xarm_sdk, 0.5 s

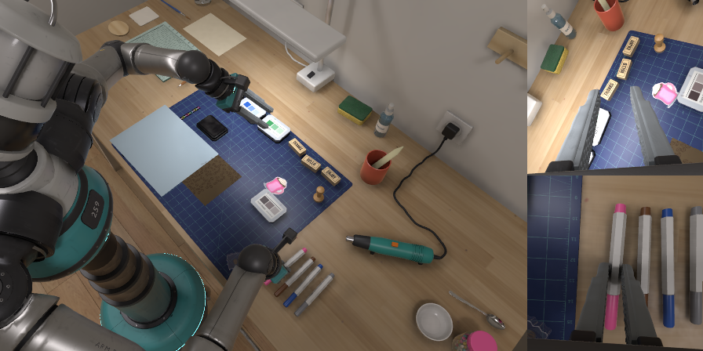R 441 16 22, 28 26 -92, 68 -73 0, 14. L 379 335 230, 67 5 -74, -22 -94 -27, 34. Camera 406 -288 975, -3 52 -86, 100 5 0
right.set_servo_cartesian([440.7, 16.1, 22.0, 179.8, -22.4, 43.2])
right.set_gripper_position(150)
left.set_servo_cartesian([378.5, 334.7, 229.9, -160.1, -38.4, -26.0])
left.set_gripper_position(366)

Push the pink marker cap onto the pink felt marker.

right.set_servo_cartesian([441.4, 16.4, 18.7, 179.5, -22.8, 43.3])
right.set_gripper_position(309)
left.set_servo_cartesian([378.4, 334.7, 229.8, -160.0, -38.3, -26.0])
